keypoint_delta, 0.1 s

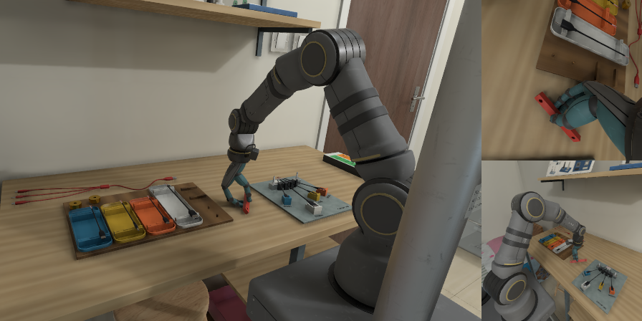R 45 392 785, 58 82 1, -82 58 0, 10, tips 13 28 105, 20 51 105, 5 50 105. Base. Camera 409, 3 33 94, 100 -9 0

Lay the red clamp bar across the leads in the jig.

R491493501501501499493505499t500499499i500502500m500504500 B500500500
